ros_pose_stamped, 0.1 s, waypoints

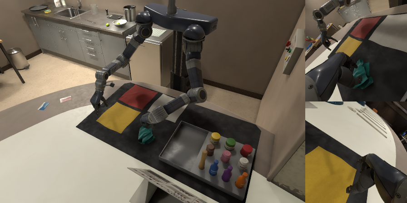R 604 -136 77, -2 12 -99, 97 25 1, 58, tips 15 -3 125, 15 97 126, 7 43 74, -10 40 66, -22 39 60. L 499 236 99, 0 1 -100, 15 99 1, 17, tips 15 -24 124, 15 -69 125, 6 -43 74, -10 -40 66, -22 -39 60. Base. Camera 1011 797 989, -51 -53 -67, -69 72 -4
right_pose: {position: {x: 0.6039, y: -0.1363, z: 0.0767}, orientation: {x: -0.612, y: -0.789, z: -0.041, w: 0.047}}
right_gripper: {position: 0.0582}
right_thumb: {thumb_x: 0.0152, thumb_y: -0.0030, thumb_z: 0.1246}
right_index: {index_x: 0.0154, index_y: 0.0970, index_z: 0.1258}
right_middle: {middle_x: 0.0065, middle_y: 0.0434, middle_z: 0.0744}
right_ring: {ring_x: -0.0100, ring_y: 0.0399, ring_z: 0.0659}
right_little: {little_x: -0.0217, little_y: 0.0391, little_z: 0.0596}
left_pose: {position: {x: 0.4995, y: 0.2364, z: 0.0994}, orientation: {x: 0.074, y: 0.997, z: 0.004, w: 0.001}}
left_gripper: {position: 0.0169}
left_thumb: {thumb_x: 0.0149, thumb_y: -0.0243, thumb_z: 0.1244}
left_index: {index_x: 0.0149, index_y: -0.0690, index_z: 0.1253}
left_middle: {middle_x: 0.0064, middle_y: -0.0434, middle_z: 0.0741}
left_ring: {ring_x: -0.0099, ring_y: -0.0403, ring_z: 0.0660}
left_little: {little_x: -0.0216, little_y: -0.0394, little_z: 0.0595}
base: {forward: 0.0000, left: 0.0000, turn_left: 0.000}

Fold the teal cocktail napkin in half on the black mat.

right_pose: {position: {x: 0.6033, y: -0.1367, z: 0.0769}, orientation: {x: -0.612, y: -0.789, z: -0.041, w: 0.047}}
right_thumb: {thumb_x: 0.0153, thumb_y: -0.0033, thumb_z: 0.1246}
right_index: {index_x: 0.0154, index_y: 0.0972, index_z: 0.1258}
right_middle: {middle_x: 0.0065, middle_y: 0.0434, middle_z: 0.0745}
right_ring: {ring_x: -0.0100, ring_y: 0.0400, ring_z: 0.0656}
right_little: {little_x: -0.0214, little_y: 0.0392, little_z: 0.0595}
left_pose: {position: {x: 0.5003, y: 0.2345, z: 0.0967}, orientation: {x: 0.070, y: 0.998, z: 0.005, w: 0.001}}
left_gripper: {position: 0.0177}
left_thumb: {thumb_x: 0.0152, thumb_y: -0.0240, thumb_z: 0.1242}
left_index: {index_x: 0.0148, index_y: -0.0685, index_z: 0.1253}
left_middle: {middle_x: 0.0063, middle_y: -0.0434, middle_z: 0.0742}
left_ring: {ring_x: -0.0099, ring_y: -0.0404, ring_z: 0.0662}
left_little: {little_x: -0.0211, little_y: -0.0386, little_z: 0.0589}
base: {forward: 0.0000, left: 0.0001, turn_left: 0.001}
